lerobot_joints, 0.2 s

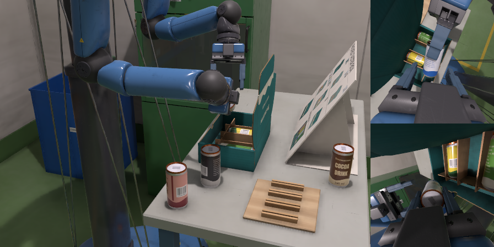R joints -1 -13 104 59 -93 2, 342 -20 1004, -5 86 -51, 0 -51 -86, 51. L joints -17 -19 129 25 -92 -53, 326 38 1034, 13 -49 -86, -97 -26 0, 74. Torso joints 845. Base. Camera 626 -1092 1447, -33 85 -42, 94 35 -2
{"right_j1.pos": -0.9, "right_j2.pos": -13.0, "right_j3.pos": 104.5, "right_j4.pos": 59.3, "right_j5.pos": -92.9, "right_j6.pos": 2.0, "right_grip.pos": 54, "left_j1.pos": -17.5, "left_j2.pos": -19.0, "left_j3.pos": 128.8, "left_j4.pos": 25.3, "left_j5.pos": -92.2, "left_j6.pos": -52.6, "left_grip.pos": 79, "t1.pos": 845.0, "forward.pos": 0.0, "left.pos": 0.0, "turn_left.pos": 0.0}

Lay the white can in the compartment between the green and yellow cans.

{"right_j1.pos": -0.9, "right_j2.pos": -12.9, "right_j3.pos": 104.4, "right_j4.pos": 59.4, "right_j5.pos": -93.0, "right_j6.pos": 2.0, "right_grip.pos": 48, "left_j1.pos": -19.5, "left_j2.pos": -18.7, "left_j3.pos": 126.6, "left_j4.pos": 24.4, "left_j5.pos": -89.7, "left_j6.pos": -52.3, "left_grip.pos": 66, "t1.pos": 845.0, "forward.pos": -0.1, "left.pos": -0.1, "turn_left.pos": 0.0}
